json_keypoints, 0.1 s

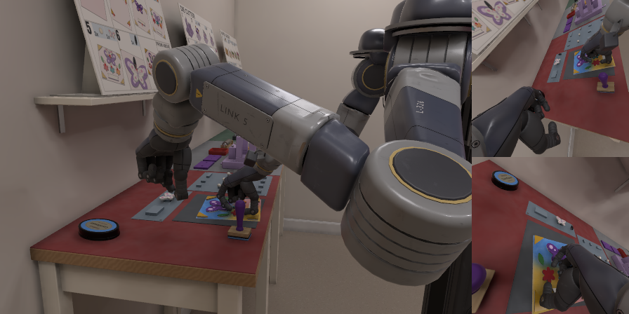R 403 -22 824, 0 -1 -100, 92 -38 0, 20, tips 16 22 107, 17 70 109, 7 45 63, -11 42 56, -22 41 51. L 467 234 948, 0 0 -100, -65 76 0, 12, tips 18 -28 107, 17 -67 108, 6 -43 74, -10 -40 66, -22 -39 59. Base. Camera 255 761 1144, 19 -96 -22, -98 -20 1
{"right": {"points": [402.3, -21.7, 943.8, 383.9, -14.7, 823.7, 421.2, -30.2, 823.9], "thumb": [16.3, 22.2, 106.9], "index": [16.7, 70.2, 108.5], "middle": [6.6, 44.9, 62.6], "ring": [-10.6, 42.4, 56.2], "little": [-22.2, 41.4, 51.0]}, "left": {"points": [467.2, 234.3, 1068.1, 456.6, 246.4, 948.1, 477.5, 221.7, 948.1], "thumb": [17.6, -27.7, 106.6], "index": [17.2, -66.9, 107.7], "middle": [6.5, -43.3, 74.4], "ring": [-9.8, -40.1, 65.8], "little": [-21.7, -38.7, 59.2]}, "base": [0.0, 0.0, 0.000]}

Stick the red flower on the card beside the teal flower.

{"right": {"points": [400.7, -21.5, 950.2, 379.1, -12.5, 830.8, 416.6, -28.2, 829.7], "thumb": [16.2, 22.0, 107.0], "index": [16.8, 72.1, 107.5], "middle": [6.6, 43.3, 70.6], "ring": [-10.0, 40.9, 61.9], "little": [-21.6, 39.7, 55.9]}, "left": {"points": [466.9, 234.3, 1068.3, 456.2, 246.4, 948.3, 477.2, 221.7, 948.3], "thumb": [17.6, -27.8, 106.5], "index": [17.1, -66.9, 107.6], "middle": [6.5, -43.3, 74.5], "ring": [-9.9, -40.1, 65.7], "little": [-21.5, -38.6, 59.2]}, "base": [0.1, 0.0, 0.000]}
